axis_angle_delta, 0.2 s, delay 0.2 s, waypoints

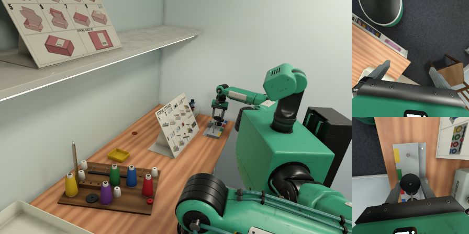R 51 -834 116, 1 0 -100, 94 -34 1, 54. L 432 487 386, 0 0 -100, 0 100 0, 110. Base. Camera 516 779 881, -9 -90 -43, -99 6 8

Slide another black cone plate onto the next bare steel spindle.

right position: 0.0 -0.2 -5.2; rotation: -0.32 0.71 0.63 0.7; gripper: 4.5
left position: 0.0 0.0 0.0
base: 0.0 -0.1 0.0
